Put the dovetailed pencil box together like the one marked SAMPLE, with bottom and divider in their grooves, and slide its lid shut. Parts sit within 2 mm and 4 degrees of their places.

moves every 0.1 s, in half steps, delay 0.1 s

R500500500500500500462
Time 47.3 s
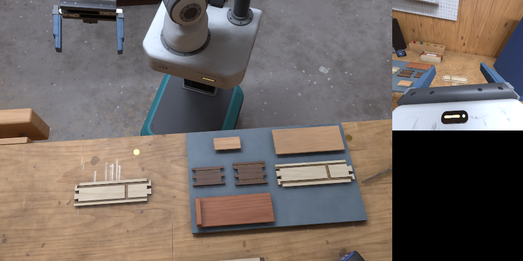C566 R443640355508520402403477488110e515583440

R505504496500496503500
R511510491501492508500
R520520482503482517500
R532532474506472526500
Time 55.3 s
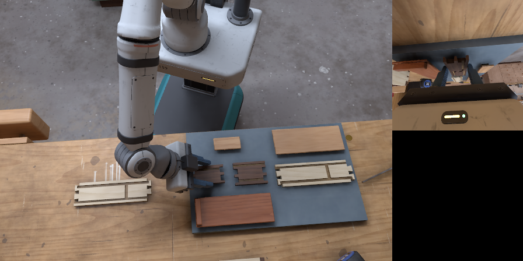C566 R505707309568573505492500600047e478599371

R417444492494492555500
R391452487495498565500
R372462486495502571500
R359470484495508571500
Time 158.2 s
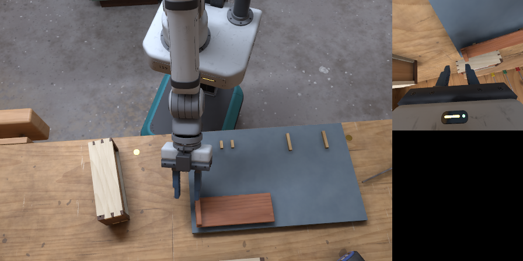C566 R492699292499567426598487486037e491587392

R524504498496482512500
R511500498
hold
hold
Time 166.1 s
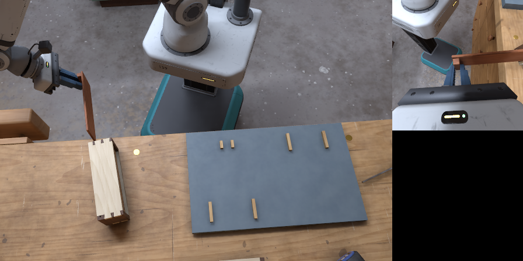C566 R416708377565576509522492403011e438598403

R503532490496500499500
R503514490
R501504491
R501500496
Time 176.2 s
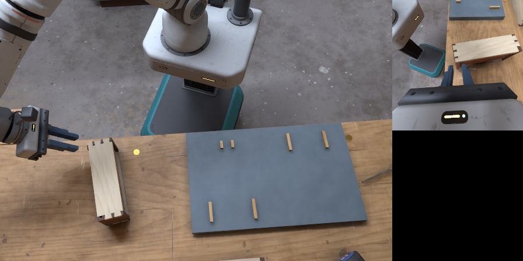C566 R424692325566575503510495401016e442606381

R518508526487560491500
R517512527491566491500
R514514528494566491500
R513518527499566492500
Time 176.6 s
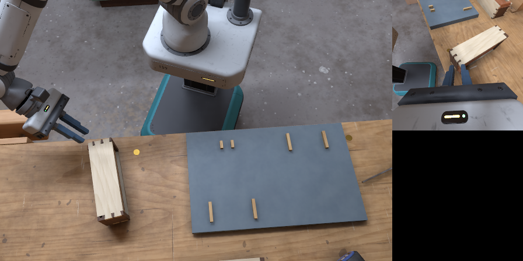C566 R428694330564570468466488407015e446597394

R510522524501566491500
R511524523505568494500
R509528521508568496500
R511534515511564495500
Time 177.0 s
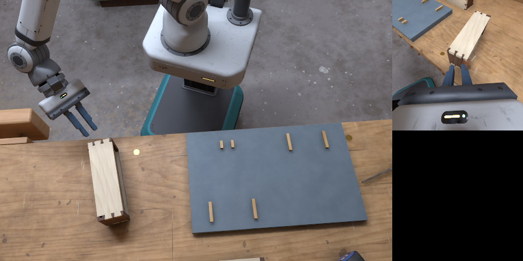C566 R430699335546567442426492433015e452590404

R510538507512560497500
R509538494514552498500
R509532487514542501500
R509524484512526501500
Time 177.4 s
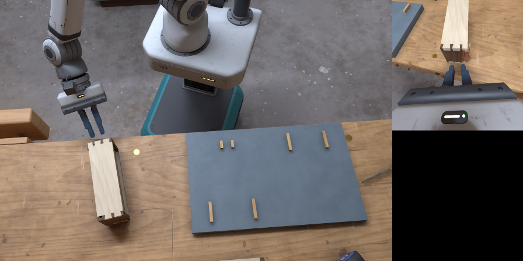C566 R432706336522572434406499467015e459587407

R507514487507514500500
R503506492
hold
hold
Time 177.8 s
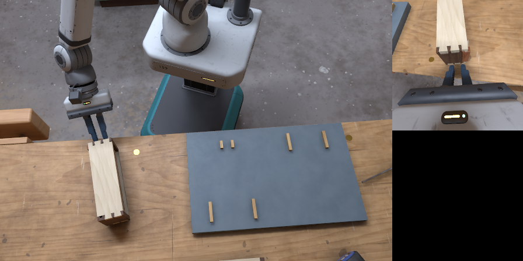C566 R433709333516575435403500476015e461587405

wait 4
R500492500
R497482500
R497464500498502503500
R498446499495502504540
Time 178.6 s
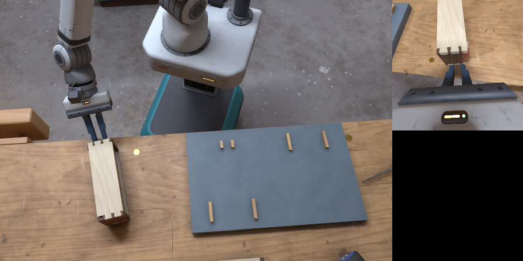C566 R433708333516575435403500476015e462586406

R504428488493502507540
R506418475491502509540
R514424451490502507540
R521440431490500503540
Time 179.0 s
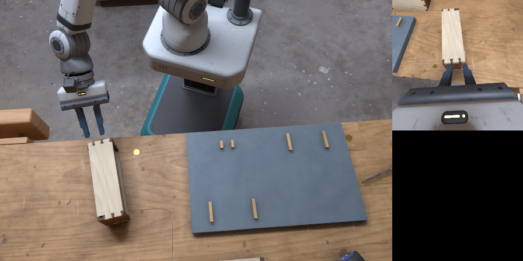C566 R433694331512572432403495478030e471582414

R525472412494500498540
R531500404499498494535
R530524411501498491500
R525532424504498491500
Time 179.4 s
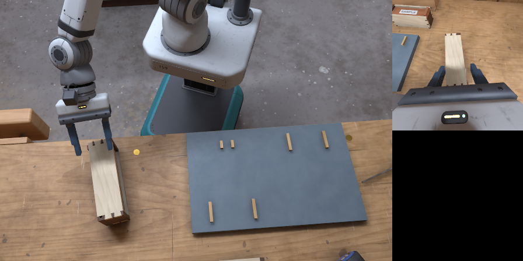C566 R438687314512570429403494478066e473583410

R518530449503498492500
R512522467
R506512485501500498500
hold
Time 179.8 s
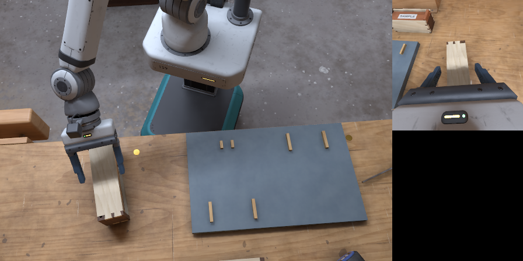C566 R442692303516571431403499476083e469586399

hold
hold
hold
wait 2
R501506496
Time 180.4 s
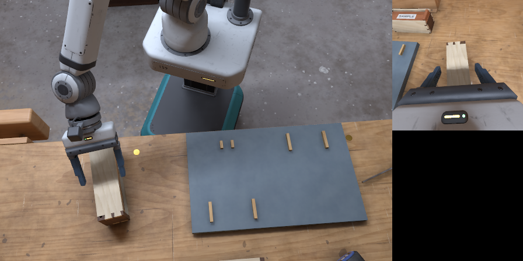C566 R442693302516571431403500477083e469587398

R504514488
R506520482
R506522482
R502520487
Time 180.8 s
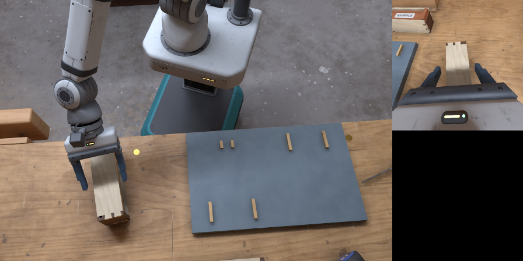C566 R443696299516571431403500477083e468588396

R501514491
R502508494
R502506497
hold
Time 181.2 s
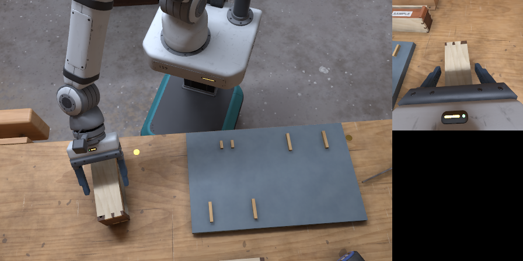C566 R444699297516571431403500477083e467589392

R501502498
hold
R500500500500498500460
R499498502500498500460
R499498502500500500460
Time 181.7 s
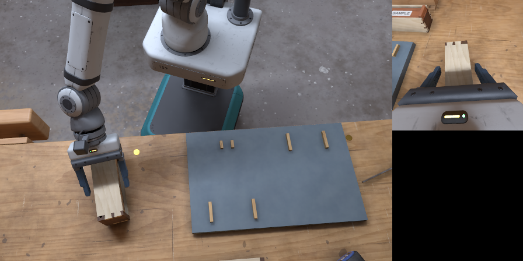C566 R444699297517571431403500476083e466590392

R500498500500502500460
R501500498500500500460
R500500500500500500460
R500500500500500500490
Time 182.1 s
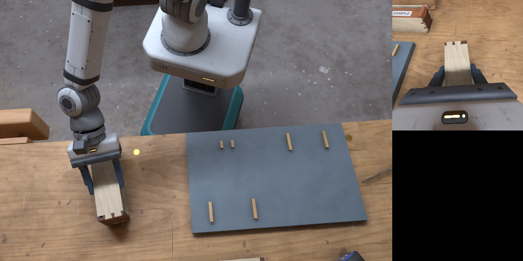C566 R444699297516571431403500477060e466590392

R500500500500500500490
R500500500500500500490
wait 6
R500498500
hold
R500498503
hold
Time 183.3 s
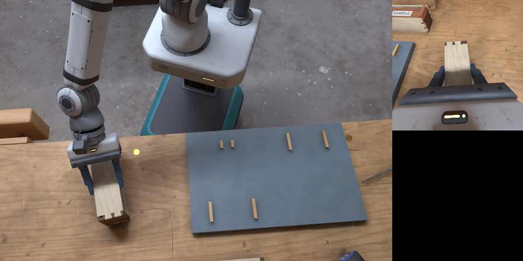C566 R444699297517571431403500476059e467590392

hold
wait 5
R500500500
R499504502
R499506502
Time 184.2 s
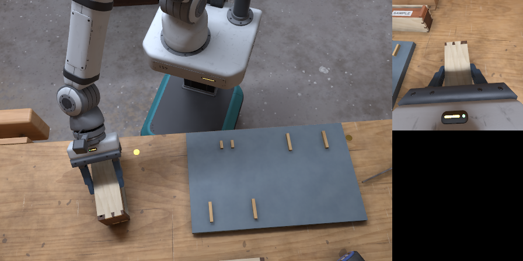C566 R444699297517571431403500476059e467590392

R500500500
hold
hold
hold
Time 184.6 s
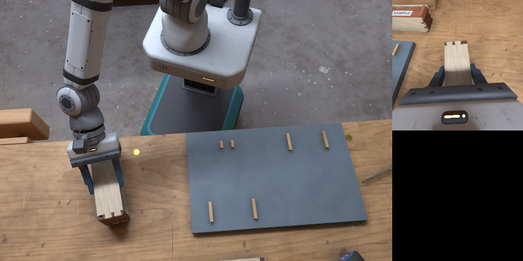C566 R444699297517571431403500476059e466590392

hold
hold
R500500500500500500523
hold
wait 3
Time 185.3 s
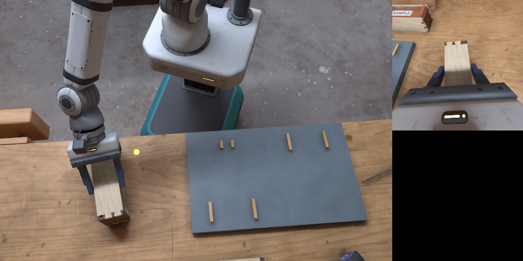C566 R444699297517571431403500476070e466590392

hold
hold
hold
R499490504
R497480510
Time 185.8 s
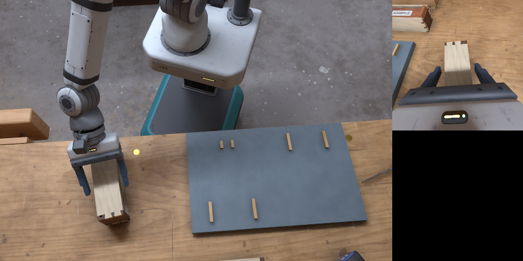C566 R444699297517571431403500476082e466590392

R494466525
R489460542
R483462564
R480470582
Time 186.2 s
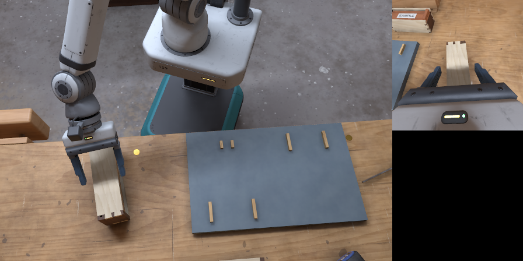C566 R442692304517571431403500476082e469587398

R477476590
R478480585
R483486567
R490492545
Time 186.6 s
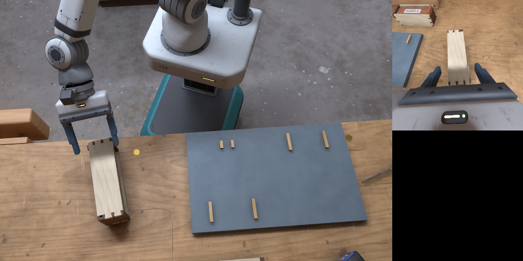C566 R438687321516571431403500477082e472582411

R495496521
hold
R500500500
hold
